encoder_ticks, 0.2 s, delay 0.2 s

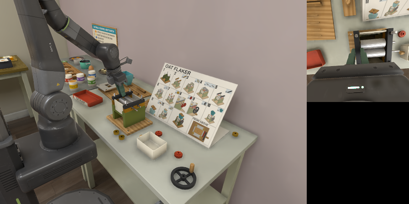R joints -13 8 122 -6 35 17, 386 -5 1009, 26 0 -97, 0 -100 0, 15. Torso joints 477. Base. Camera -84 -776 1431, 59 66 -47, 76 -66 2
1899,2143,3436,1980,2448,2246,15,477,0,0,2048

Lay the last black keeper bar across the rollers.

1899,2156,3444,1976,2427,2251,1,477,0,0,2048
